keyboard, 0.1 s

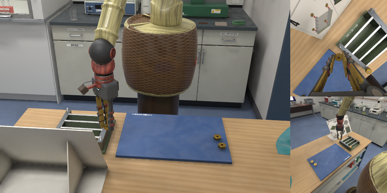R -133 633 957, 1 100 1, -62 0 79, 26. Base. Camera 749, 0 48 88, 100 0 0

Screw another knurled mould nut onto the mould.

> a7 f4 s3 q4 x26
